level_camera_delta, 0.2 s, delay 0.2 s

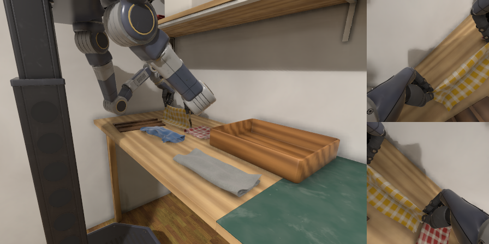R 32 218 1004, -7 100 -6, 73 9 68, 0, tips 14 35 126, 21 50 125, 4 50 127, -13 47 122, -27 49 109. L -96 217 1183, -8 100 -5, -87 -10 -48, 0, tips 15 -37 125, 21 -50 125, 4 -49 125, -12 -47 122, -28 -49 109. Base. Camera 1070, 0 27 96, 100 -1 0

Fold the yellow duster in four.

R523525516497500503500t502519494i499493497m500493496r500500500l500500500 L524524517499500503500t502483494i499507497m500503498r500500500l500500500 B500500500
